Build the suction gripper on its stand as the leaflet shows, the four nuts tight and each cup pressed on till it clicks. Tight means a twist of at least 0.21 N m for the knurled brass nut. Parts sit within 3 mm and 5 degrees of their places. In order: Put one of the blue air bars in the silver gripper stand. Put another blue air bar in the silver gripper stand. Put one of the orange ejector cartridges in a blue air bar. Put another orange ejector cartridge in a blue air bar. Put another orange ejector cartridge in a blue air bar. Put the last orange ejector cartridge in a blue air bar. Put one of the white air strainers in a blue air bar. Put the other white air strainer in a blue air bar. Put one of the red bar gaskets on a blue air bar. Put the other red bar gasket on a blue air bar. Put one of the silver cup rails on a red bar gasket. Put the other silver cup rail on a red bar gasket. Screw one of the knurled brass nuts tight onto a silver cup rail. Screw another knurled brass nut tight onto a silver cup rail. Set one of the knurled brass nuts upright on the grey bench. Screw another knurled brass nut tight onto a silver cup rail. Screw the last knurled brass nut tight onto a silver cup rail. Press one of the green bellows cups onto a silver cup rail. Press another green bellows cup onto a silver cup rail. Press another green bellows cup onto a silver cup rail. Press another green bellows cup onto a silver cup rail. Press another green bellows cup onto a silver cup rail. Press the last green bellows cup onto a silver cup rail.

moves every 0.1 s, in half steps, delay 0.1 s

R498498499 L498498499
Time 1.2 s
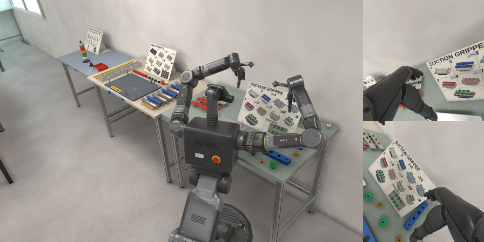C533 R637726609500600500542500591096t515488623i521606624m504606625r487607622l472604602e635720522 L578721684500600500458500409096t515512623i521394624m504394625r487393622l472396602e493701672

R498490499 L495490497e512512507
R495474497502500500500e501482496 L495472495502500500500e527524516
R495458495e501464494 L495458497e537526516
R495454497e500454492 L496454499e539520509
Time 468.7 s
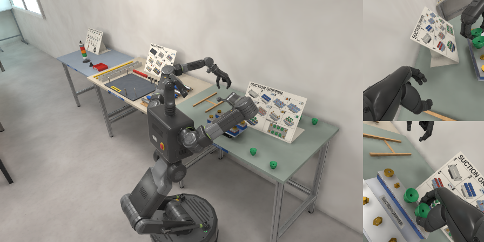C533 R568773663502600499548500588024t515526624i525565625m506565625r490543556l478542551e565698567 L555755738500600499403501524047t515484624i524423625m506423625r490459566l478460559e457714730

R497522497
R497528497
R497528497
R500498498498500500500
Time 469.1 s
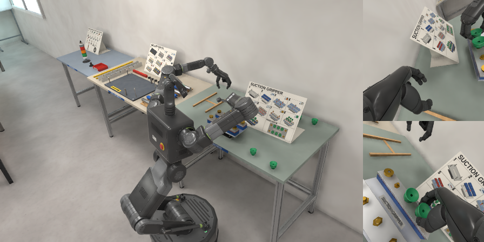C533 R568774663502600500548499588025t515525624i525565625m505564625r490543556l478542551e565699567 L555755738500600499403501524047t515484624i524423625m506423625r490459566l478460559e457714730

hold
hold
hold
L497496497
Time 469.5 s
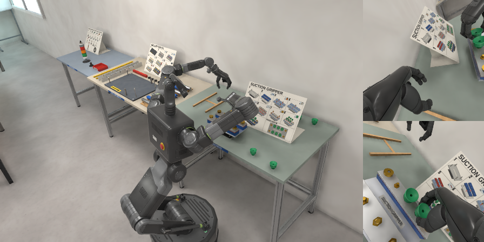C533 R568773663502600499548500588025t515525624i525565625m505564625r490543556l478542551e565699567 L555755739500600499403500524047t515484624i524423625m506423625r490459566l478460559e457714730

hold
R497500497t502520494i498491497m500491496
R497496497t500502500i500499500m500499500
R497494497t500499500i500501500m500501500
R498490499t500498500i500501500m500501500
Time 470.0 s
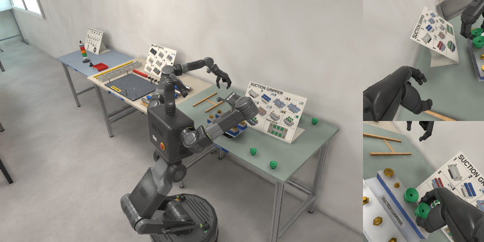C533 R568773663502600499548500588027t515524625i525567626m505566626r490543556l478542551e565699567 L555755739500600499403501524047t515484624i524423625m506423625r490459566l478460559e457714730

Rt500498500i500501500m500501500
R498490499t500498500i500502500m500501500
R499492496t500494499i499507499m500508499r500499502l500499501
R499492496t500490500i499512500m501515499r500496504l501498505
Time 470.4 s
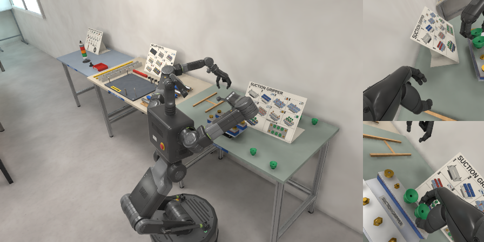C533 R568772663502600499548500588033t515521625i526569626m505569626r490543556l478542551e565698567 L555755739500600499403501524047t515484624i524423625m506423625r490459566l478460559e457714730

R500490498i499512500m501515499r500497504l500498503
R500488498t500495500m501508500r500497504l500498506
R500486498i499503500m500501500r500501504l500499504
R499480496r500501504
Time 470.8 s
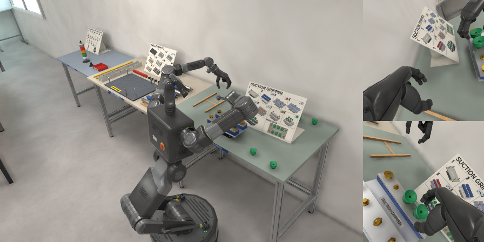C533 R568770663502600499548500588055t515512624i524581625m506583625r490539561l478539556e564698566 L555755739500600499403501524047t515484624i524423625m506423625r490459566l478460559e457714730

R500468492r500501503l501500502
R502452483r500500502e491482478
R510454455r500500502e492486450
R518480413e499502412
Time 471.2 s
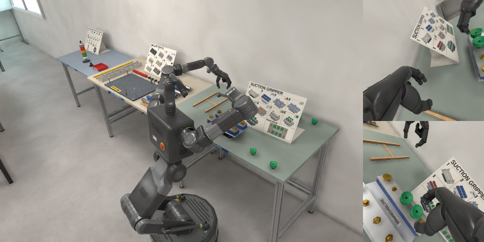C533 R568763661502600499548499588055t515512624i524581625m506582625r490540565l479539559e563696564 L555755739500600499403501524047t515484624i524423625m506423625r490459566l478460559e457714730

R525512379500500502500e505526382
R528530366e501542368
R527540364e498566365
R528540366500500502500e489584367
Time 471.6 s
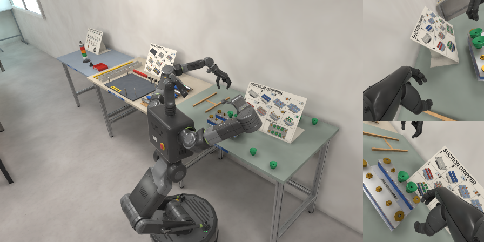C533 R573766637502600500548499588055t515512624i524581625m506582625r490540566l479539559e563699541 L555755738500600499403501524047t515484624i524423625m506423625r490459566l478460559e457714730

R527542370e477598370
R527544370e462606373
R525544379e449594391
R520548396499500502500e449582414
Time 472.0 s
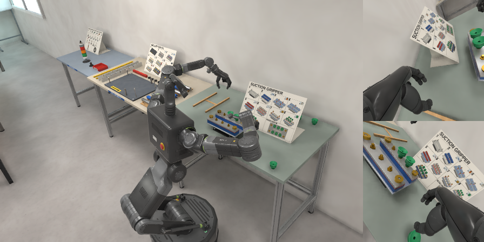C533 R579775610501600501548499588055t515512624i524581625m506582625r490540566l479539559e558719513 L555755738500600499403501524047t515484624i524423625m506423625r490459566l478460559e457714730

R513548427e460564444
R507548459
R503538485
R499518496
